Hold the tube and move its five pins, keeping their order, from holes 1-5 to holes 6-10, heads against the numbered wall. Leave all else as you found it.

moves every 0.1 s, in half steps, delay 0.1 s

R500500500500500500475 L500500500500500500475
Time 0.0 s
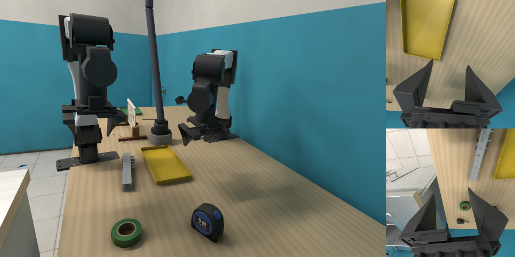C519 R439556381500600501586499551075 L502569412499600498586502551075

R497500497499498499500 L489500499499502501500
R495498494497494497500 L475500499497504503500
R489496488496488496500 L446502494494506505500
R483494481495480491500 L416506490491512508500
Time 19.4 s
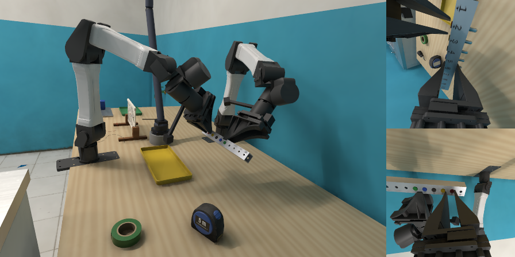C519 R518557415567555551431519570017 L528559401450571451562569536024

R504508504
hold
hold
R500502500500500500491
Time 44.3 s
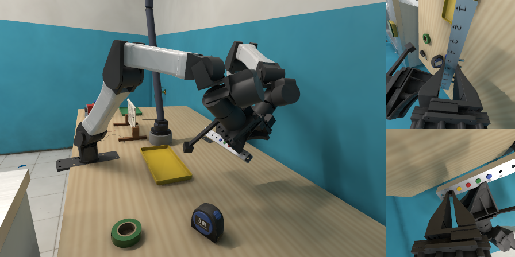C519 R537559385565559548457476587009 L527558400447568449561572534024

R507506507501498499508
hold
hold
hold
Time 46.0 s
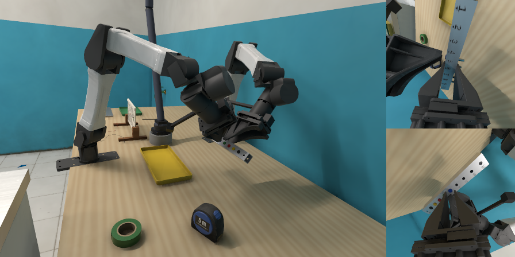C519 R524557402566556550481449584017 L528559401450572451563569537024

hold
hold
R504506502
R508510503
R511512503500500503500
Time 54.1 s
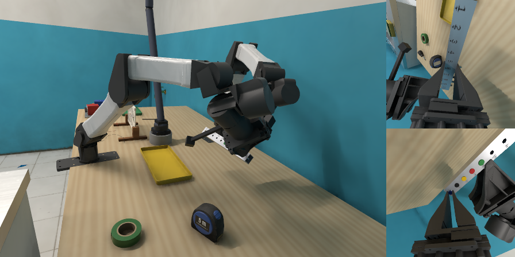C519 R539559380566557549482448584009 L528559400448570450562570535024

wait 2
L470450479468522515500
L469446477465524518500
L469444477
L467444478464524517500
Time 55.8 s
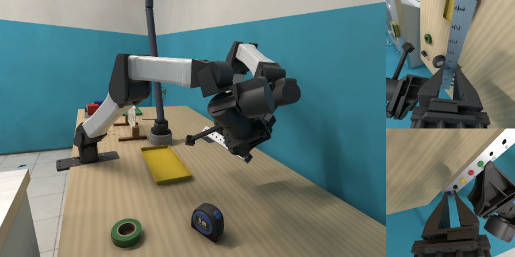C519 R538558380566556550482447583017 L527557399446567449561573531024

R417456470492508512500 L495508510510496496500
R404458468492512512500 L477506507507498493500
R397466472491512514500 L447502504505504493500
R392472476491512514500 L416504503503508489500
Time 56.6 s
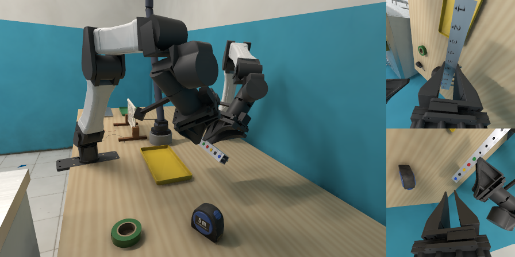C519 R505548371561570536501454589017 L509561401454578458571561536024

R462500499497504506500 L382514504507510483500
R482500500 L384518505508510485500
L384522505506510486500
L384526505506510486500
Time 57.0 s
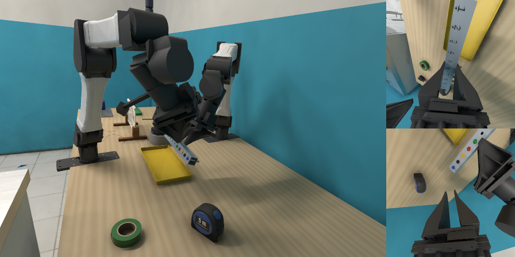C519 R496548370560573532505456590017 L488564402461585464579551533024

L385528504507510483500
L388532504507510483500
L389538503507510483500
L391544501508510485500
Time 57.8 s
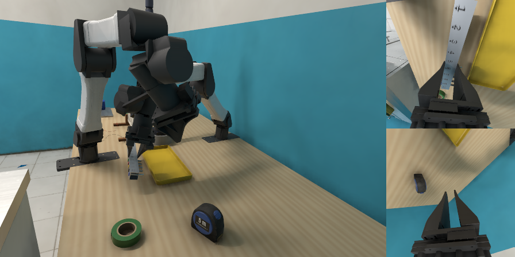C519 R496548370560573532505456590017 L449580403474594476591532526024

L484532501
L493520498500500500500
L497512497
hold
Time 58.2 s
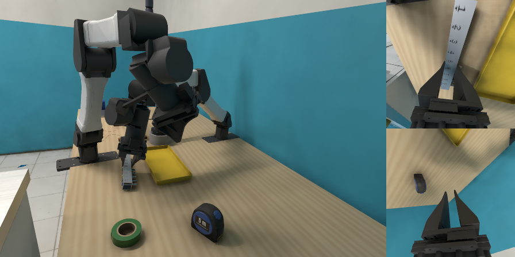C519 R496548370560573532505456590017 L444587403476594477592530526024

hold
L497506500500500500515
hold
hold
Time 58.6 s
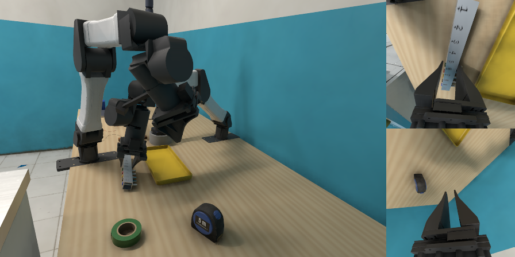C519 R496548370560573532505456590017 L444588404476594477592530526039

L500504497
L500496497500500500536
L500484500
L505462506
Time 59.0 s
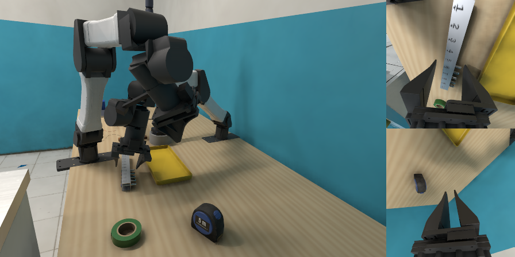C519 R496548370560573532505456590017 L444587403475594477592530526072

L515440514
L524426521
L531428529
L531444529
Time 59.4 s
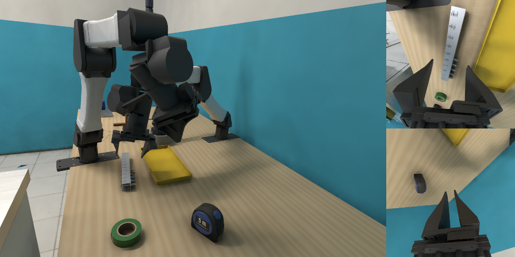C519 R496548370560573532505456590017 L447576406476594477592530526075

L526464523
L516480515
hold
hold
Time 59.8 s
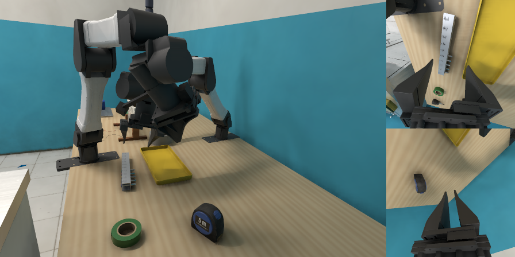C519 R496548370560573532505456590017 L451570410476594477592530526075

hold
hold
hold
hold
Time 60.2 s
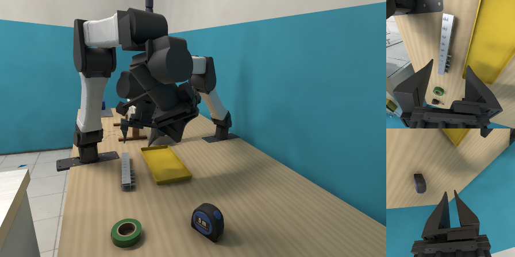C519 R496548370560573532505456590017 L451570410476594477592530526075

hold
hold
hold
hold
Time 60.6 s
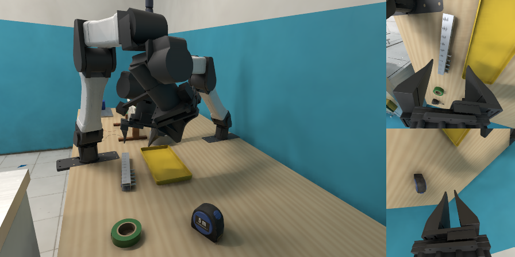C519 R496548370560573532505456590017 L451570410476594477592530526075

done
